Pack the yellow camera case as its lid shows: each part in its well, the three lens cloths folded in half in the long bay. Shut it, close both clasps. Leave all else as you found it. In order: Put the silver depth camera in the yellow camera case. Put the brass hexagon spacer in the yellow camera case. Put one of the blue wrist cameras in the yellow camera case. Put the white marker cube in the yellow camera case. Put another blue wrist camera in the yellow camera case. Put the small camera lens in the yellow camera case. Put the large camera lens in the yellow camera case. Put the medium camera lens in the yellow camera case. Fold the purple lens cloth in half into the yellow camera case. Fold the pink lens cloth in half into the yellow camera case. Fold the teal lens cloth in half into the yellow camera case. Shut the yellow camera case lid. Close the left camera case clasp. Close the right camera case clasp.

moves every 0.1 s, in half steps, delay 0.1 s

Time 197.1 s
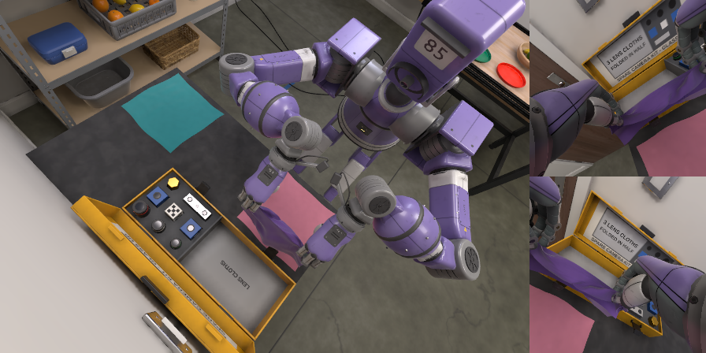C563 R529665309497600497434496425000t516547623i520562625m505559625r487556622e513642393 L561665281497600497566504575000t515451624i522436625m503438626r488444622e645643274

R466504464496500502500 L468502464
R468510464496500502500 L470510464496500502500
R472518468e504500488 L472518468
R476526474498500502500 L476526474498500502500
R486534484 L486534484e504508500
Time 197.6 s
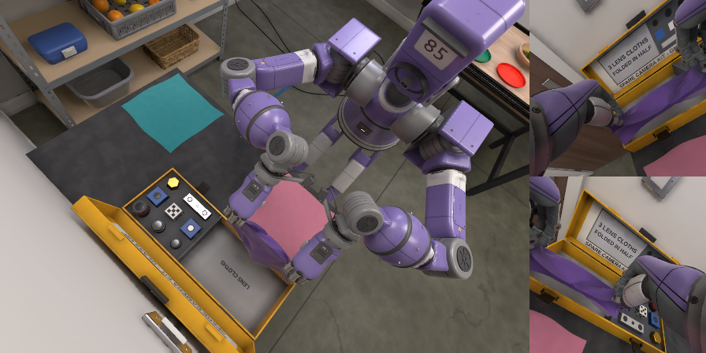C563 R522667301496600496434494425000t516547623i520562625m505559625r487556622e514642390 L554667273496600495566506574000t515451624i522436625m503438626r488444622e642644275

R492542490498500502500 L492542490498500502500e508516500
R496544494 L496544494e506524502
R498542498498500502500 L498544498498500502500e508524502
R498536500 L498534498
R498524500498502502500 L498522498
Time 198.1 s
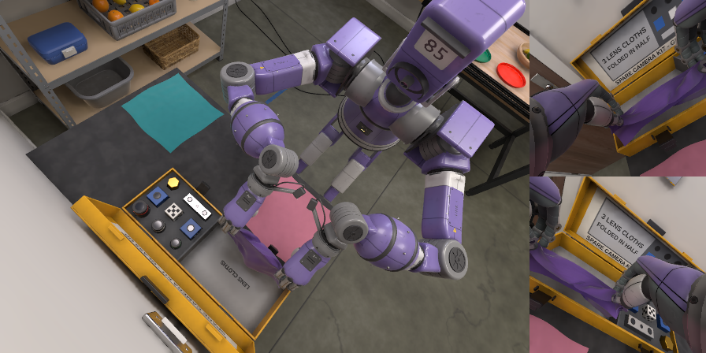C563 R520678299495600494434492425000t516547623i520562625m505559625r487556622e514647390 L552678270495600493567508574000t515451624i522436625m503438626r488444622e643648276

R500512500 L500512500
hold
R500500500 L500500500
hold
hold
hold
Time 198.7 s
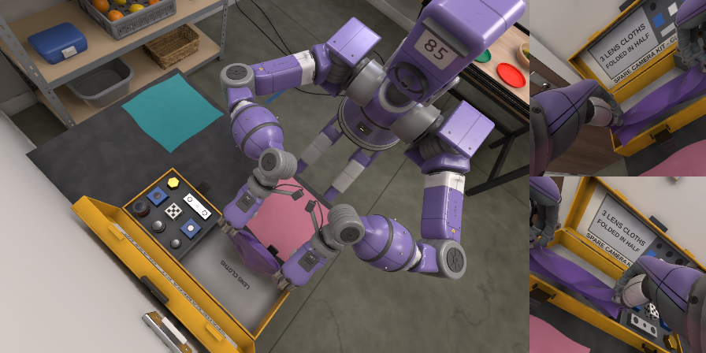C563 R520680299494600493434491426000t516548623i520562625m505559625r487556622e514649391 L552680270495600493566508574000t515451624i522436625m503438626r488444622e643650276

R500500500 L500500500
R498506498 L498506498500500502500
R496514496 L496514496498498502500
R492522492498498502500 L494520492498498502500
R488526486 L488526488498500504500
R484526482496500502500 L484528482498500504500
R482528480496500502500 L482528478496500504500
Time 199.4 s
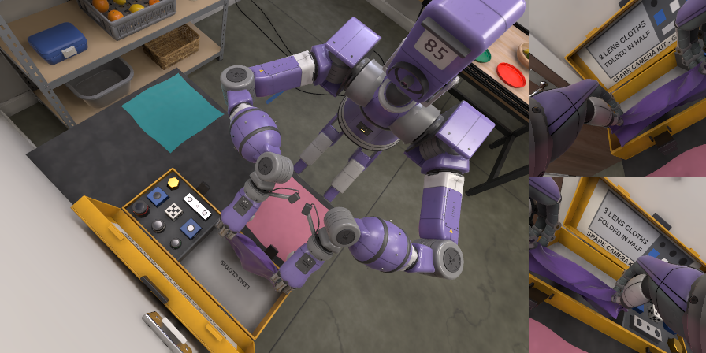C563 R518685296493599492434490425000t516548623i520562625m505559625r487556622e515652390 L549685268492599492566511575000t515451624i522436625m503438626r488444622e643653277

R480528478 L480526478
R480526478498500502500 L480528478498500502500
R480528478496500504500 L480528476496500502500
R480528478496500504500 L482526478496500504500
R478526478 L480526478
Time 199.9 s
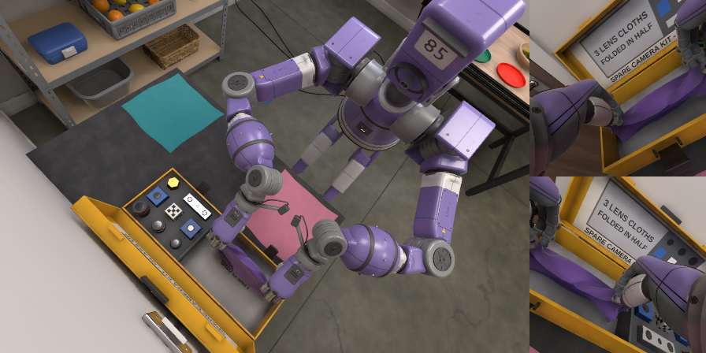C563 R512693290491599490435486425000t516548623i520562625m505559625r487556622e517656387 L544692262490599489566515574000t515451624i522436625m503438626r488444622e640657278

R480526478496500502500 L480528478498500502500
R480528478496500504500 L480528478496500502500e486506506
R480528478496500504500 L480528478496498504500e488504506
R480526478 L480526478496500504500
R482526480496500502500 L482526478
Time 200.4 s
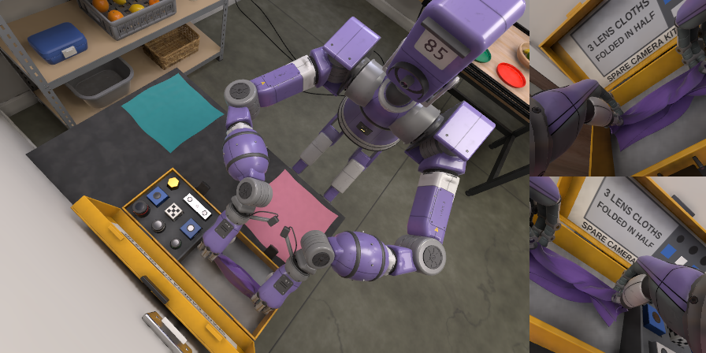C563 R507700284488598487435483426000t516548623i520562625m505559625r487556622e520659384 L539700256488598487565518574000t515451624i522436625m503438626r488444622e636659280

R482526480 L482526478498500502500
R484524482498500502500 L482524482498500504500
R486518486498500502500e504498488 L488518486
R490512490498500502500e504500492 L492512490498500502500
R496506494t503527485e502502496 L496504494
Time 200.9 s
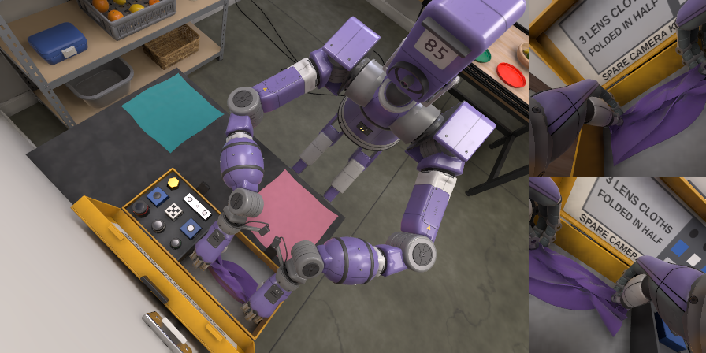C563 R502706279487598485435480426000t516548623i520563625m505560626r487556622e522660380 L534706251486598485565520573000t515451624i522436625m503438626r488444622e633661282

hold
hold
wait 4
R498502500
hold
hold
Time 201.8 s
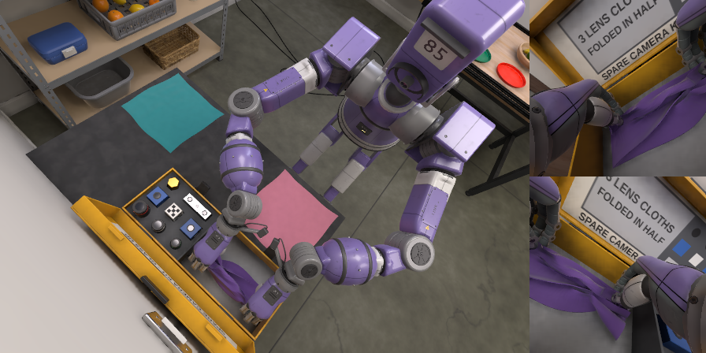C563 R502706279487598485435480426000t516548623i520563625m505560625r487556622e522660380 L534706250486598485565521573000t515451624i522436625m503438626r488444622e633661282

hold
R502494502 L502494502
R504484506 L504484504502500498500
R506470508502502498500 L506470506502500496500
R508460508504502496500 L508460510504500496500
R508454510504500496500 L510456512506500496500
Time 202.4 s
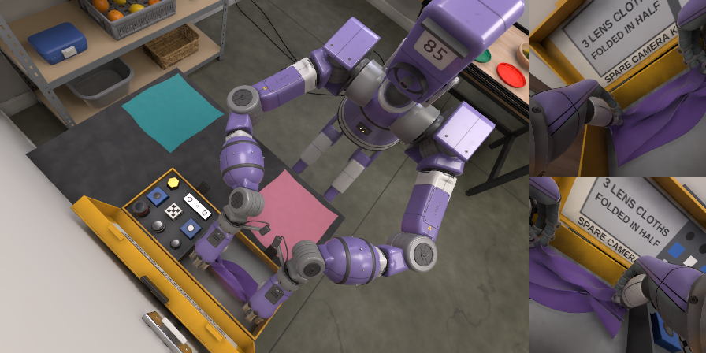C563 R503701280488598486435482427000t516548623i520562625m505560625r487556622e521658381 L535701252488598486565518574000t515451624i522436625m503438626r488444622e633659281

R510452512504500496500 L510452512504500496500
R512452514506500496500 L512452514504500494500e504472492
R514452516506500496500 L514454516504500496500e504468490
R516454518504500496500 L516454516504500496500e506476492
R518458518 L516458518504500496500e510478492
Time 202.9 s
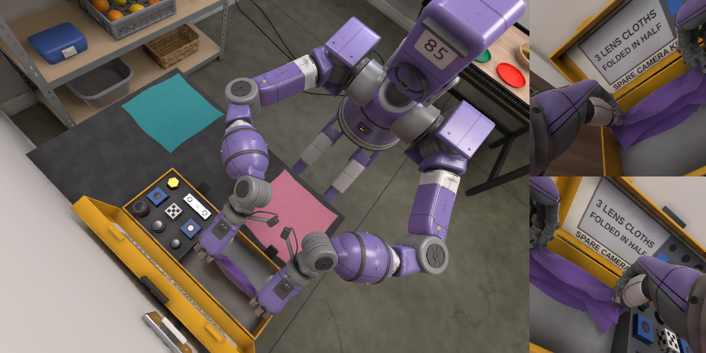C563 R506689284491599490434487426000t516548623i520562625m505560625r487556622e519653382 L539689255491599490566514574000t515451624i522436625m503438626r488444622e635653279

R516458520504500498500 L516456520e510478492
R516456520504500496500 L518456520504500498500
R518456520504500496500 L518458520504500496500
R518456520 L518458520504500496500
R518460520504500498500e494474506 L518458520
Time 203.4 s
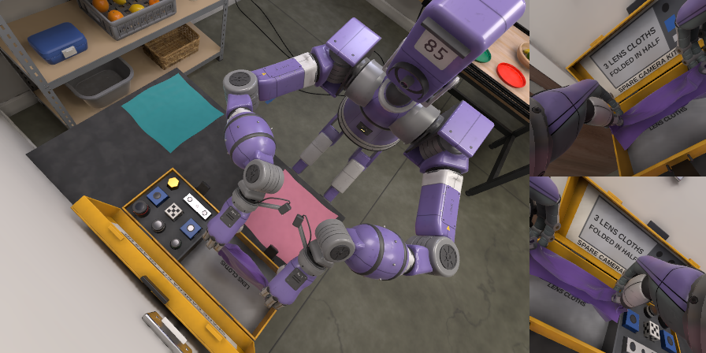C563 R512677290494600493434490426000t516548623i520562625m505560625r487556622e516647385 L544677262494600493566509575000t515451624i522436625m503438626r488444622e637647277

R520462522504500496500 L520462520502500498500
R524468526 L524470526504500496500
R528480530502500498500 L528480532
R530488534502500498500 L530488536502500498500
R532494536504500498500 L532494536502500498500
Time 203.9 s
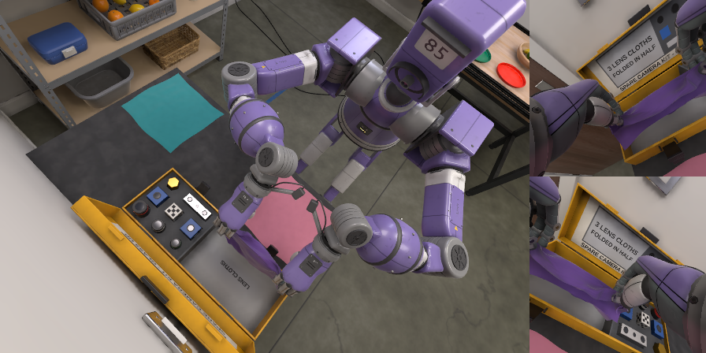C563 R519670297496600494434493426000t516548623i520562625m505560625r487556622e514644388 L551669269496600495566507575000t515451624i522436625m503438626r488444622e641644276

R534496538504500498500 L532496536
R534496536 L534496536502500498500
R532498534502500498500e494494516 L532500536
R530502534 L530504534502500496500e514496496
R526514530502500498500 L526516530
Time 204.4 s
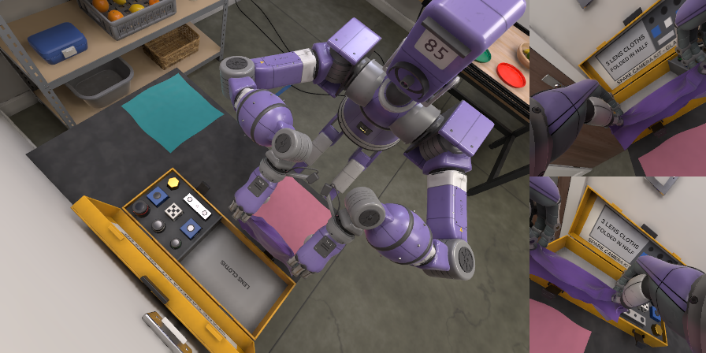C563 R527669307497600496434495425000t516548623i520562625m505559625r487556622e513643393 L559669279497600496566505575000t515451624i522436625m503438626r488444622e645645275

R520528522 L520526522
R510538510 L508536510502500500500
R500540500 L498538498
R488538486 L488540486
R480536478 L480536476
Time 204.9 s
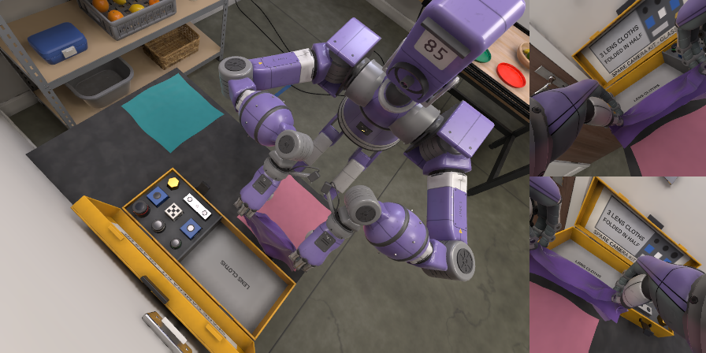C563 R529678309497600497433496425000t516548623i520562625m505559625r487556622e513648395 L561678281497600497566504575000t515451624i522436625m503438626r488444622e647649275

R476534472 L476536472
R474536472 L474534472498500502500
R474534472498500502500 L474534472
R474532472 L476534472
R474534472498500502500e506508490 L476534472498500502500e490508504
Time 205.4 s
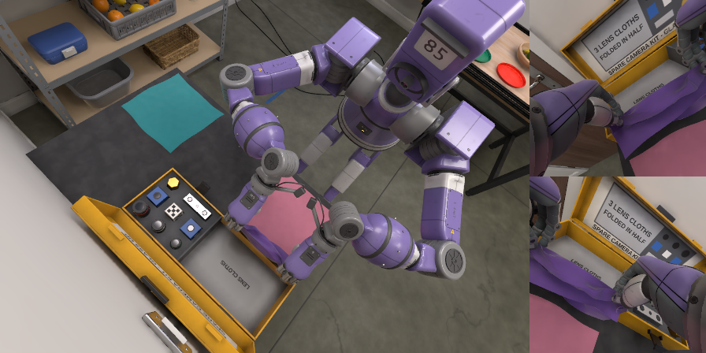C563 R523686302497600497434495425000t516548623i520562625m505559625r487556622e514652393 L555686274497600497566504575000t515451624i522436625m503438626r488444622e645653276

R474532472498500502500 L474532472
R474532472496500502500 L474532472498500502500
R474532472496500502500 L474532470498500502500
R474534470 L474532468496500504500
R474532470496500502500 L474532470
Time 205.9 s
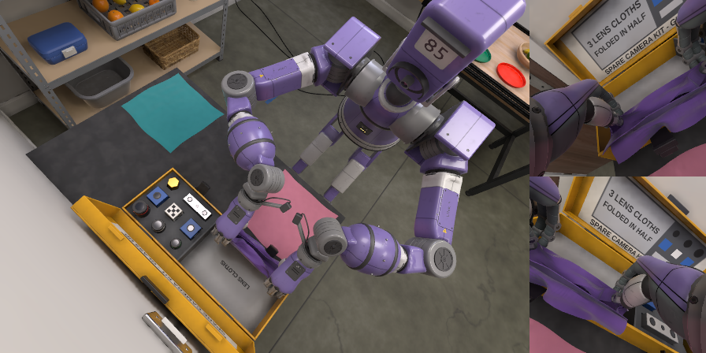C563 R516695295495600495434493425000t516548623i520562625m505559625r487556622e516655390 L548695266496600495566506575000t515451624i522436625m503438626r488444622e642655277

R472528470496500504500 L474530470496500504500
R470524468496500506500 L472526470494500504500
R472522466494500506500 L472522468494498504500
R470520468492500506500 L470520466494498506500
R470518470494500504500e508502482 L472516468494500506500e480502508
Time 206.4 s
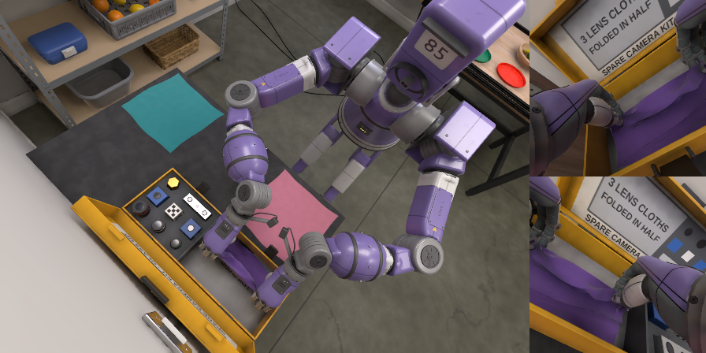C563 R507703285491599490434487426000t516548623i520562625m505560625r487556622e520659383 L539703256492599490565512575000t515451624i522436625m503438626r488444622e635659281

R472516470494500504500 L474516470494500506500e482500506
R480510476494500504500 L480512476
R486508484496500504500 L486508484496500504500
R492504492 L492502492
hold
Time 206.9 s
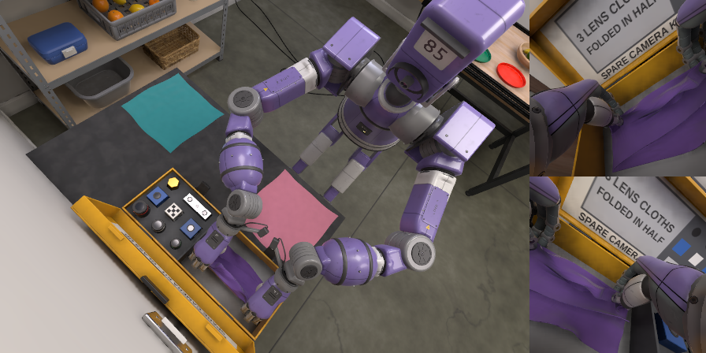C563 R502706279489598487435483426000t516548623i520562625m505560625r487556622e522659380 L534706251489598487565517574000t515451624i522436625m503438626r488444622e632660282

hold
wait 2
L502502500
R500502500 L500504500
hold
R500504500 L500502498
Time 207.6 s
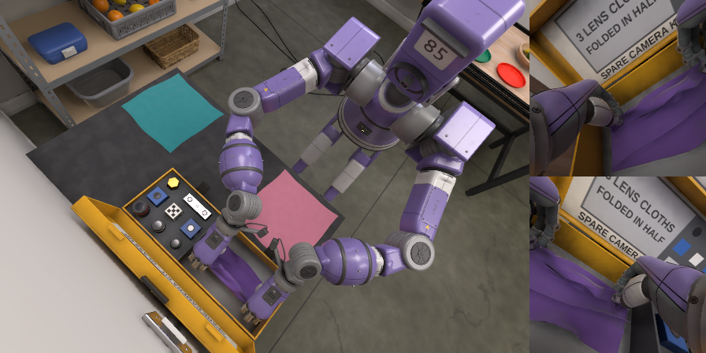C563 R502706279488598487435483426000t516548623i520563625m505560625r487556622e522660380 L534706251488598487565518574000t515451624i522436625m503438626r488444622e632660282

L500502498
L500504500
R498504500 L500504500
L500504500
R500502500
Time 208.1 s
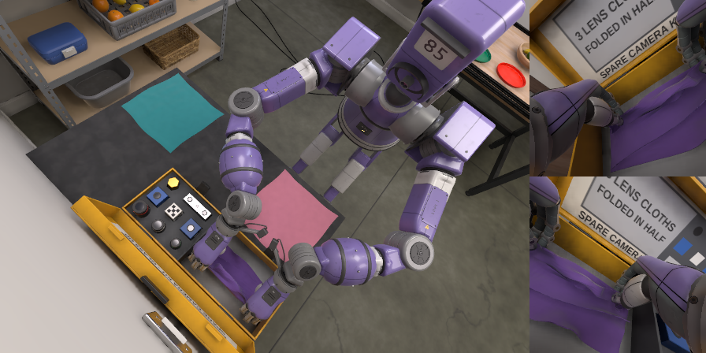C563 R502706279488598487435482426000t516548623i520563625m505560625r487556622e522660380 L534707251488598487565518574000t515451624i522436625m503438626r488444622e631660282

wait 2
Ri500484494r500501500 Lt504470484i499516494r500499500
Rt501513493i500493497m500498498r500507501 Lt502485493i499508497m501506497r500493501
R502500502t499484501i500509500m499513500r500516501 L502500502t500515501i499494500m501492499r500488501
R502500504t499468502i500520501m499522500r500526500 Lt500529501i499484500m501484499r500477500
R502500504t499460502i500522501 L502500502t500534501i500482501
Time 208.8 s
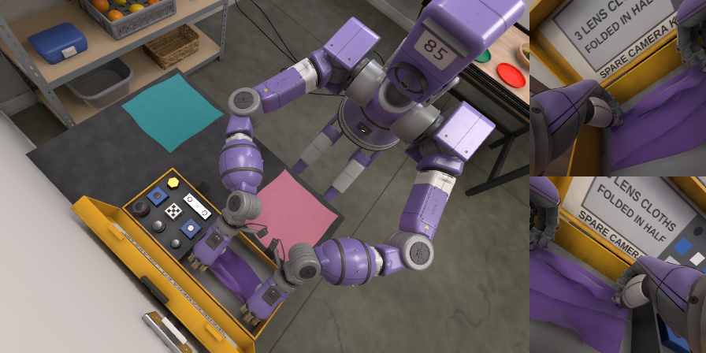C563 R503706280488598487435483426008t516543623i521566625m504566625r487567623e522660380 L535707251488598487565518574006t516455624i521434625m504435625r488435623e632661282

R504498502t499472500i500514500m500514500 L502500502t500529500m500487500r500488499
R504498502r500505499 L504502502t500522499i500496500m500494500r500495499
R502500502t500493499 L504504502t500517498
R502500504t500496500 L502504504t500513498r500499500
R504500504 L502504504
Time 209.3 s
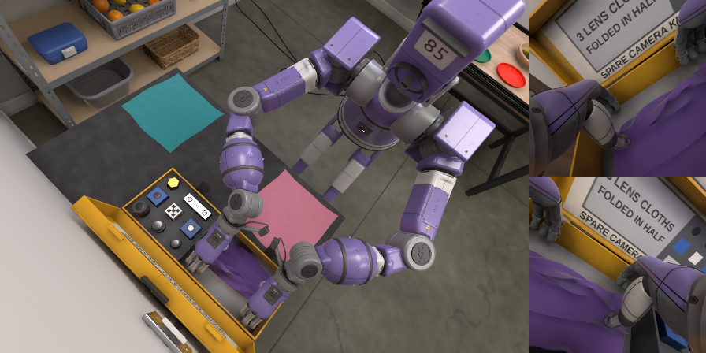C563 R503706280488598487435483426061t515508624i521585625m504584625r487585622e521660381 L535706251488598487565518574057t515490623i521419625m504419625r488418621e632660282

Lt500505500
R502500502 L504504502t500501501
R502502502t500501500 Lt500499501
R504502502 L504504502t500499501
R502502502t500501500 Lt500499501
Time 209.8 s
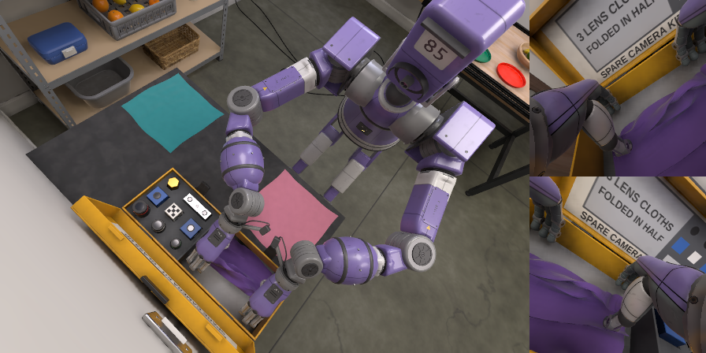C563 R504706281488598487435483426063t515507624i521585625m504584625r487585622e521660382 L535706252489598487565517574059t515493623i521419625m504419625r488418622e633660282

R502502504t500501500 L502504502t500498501
R502502504t500501500 L502504504
R502502502 L504504504t499498500
R502502502
R502502502 L502502502t499499500
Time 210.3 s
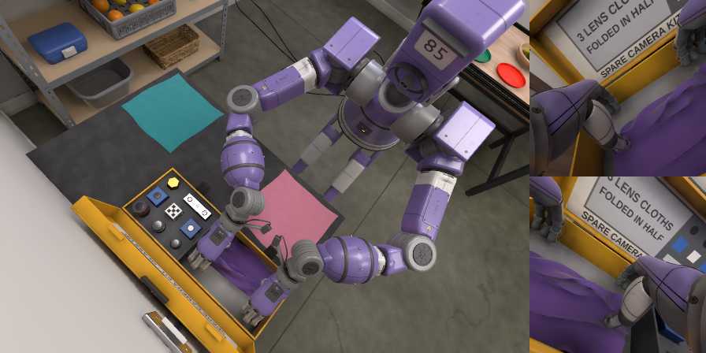C563 R505706282489598487435483426060t515509624i521585625m504585625r487585622e521661382 L536706253488598487565517574055t515489624i521419625m504419625r488418622e634661281

R502502504 L502502502
R502502504t501500501 L502504502
R502502502 L502502502
R502502500
R502504500t500498500
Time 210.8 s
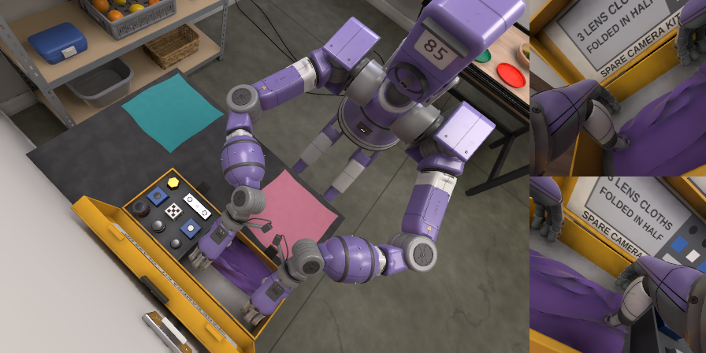C563 R505706283488598487435483426059t515511625i521585625m504585625r487585622e521661383 L537706253489598487565517574053t515487624i521419625m504419625r488418622e634661281

L500504500
Rt500497500
Lt500502500
Rt500496500
R500502500 L500502500
R500498500 L500496500
R502492500500500498500t501496500 L500490500502500498500
R502480500502500498500 L502480500t501502501
R502470500504500498500t500501500i500497500m500497500r500497500 L502470502504502496500t501497500i500503500m500503500r500503500
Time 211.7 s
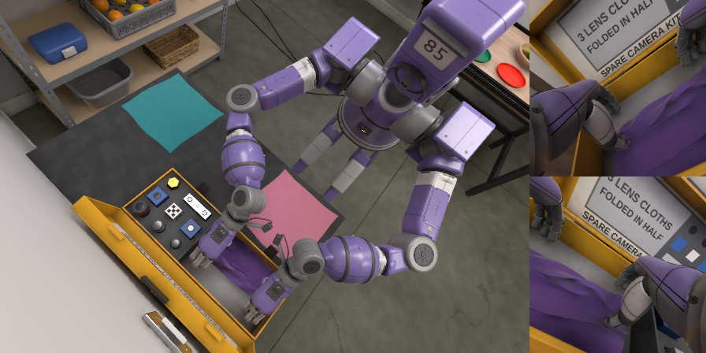C563 R506705283489599487435483426062t515508625i521585625m504585625r487585622e520660383 L537705254489599488565516574055t515488624i521419625m504419625r488418622e634660281

R502466500506500496500t500508500i500491500m500492500r500492500 L504466504506502496500t500491500i500508500m500509500r500508500
R502466500506500494500t499511500i500488500m500488500r500488500 L504464504506500496500t500489500i500511500m500511500r500511500
R502466502506500494500t500511500i500489500m500489500r500489500 L506468504506500494500t500496500i500503500m500501500r500506500
R502470502506500496500t500510500i500495500m500495500r500495500 L504472506506500494500t501486498i500508499m500504499r500504500
R502476502504500496500t500502500r500497500 L502476506504500496500t500498500i500502500m500502500
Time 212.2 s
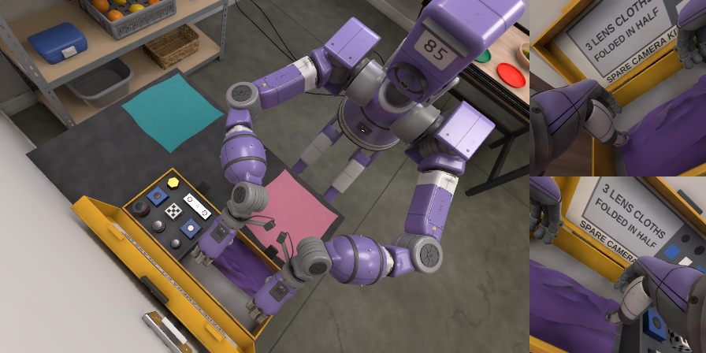C563 R506696284493600493434490426039t515518625i521572625m504572625r487572622e520655381 L538696255494600493566510574038t515480625i521427625m504426625r488428622e633655280

R502484502t501512498i500492499m500495499 L502484504t500493498i500505499m500504499
R500492502502500498500t500502500i500499500m500498500 L502492502502500498500t501484496i500510498m500507499
R500498500t500510498i500495499m500497499 Lt500502500i500499500m500501500
Rt499497500i500503500m500501500 Li500496501m500499501
R500500500
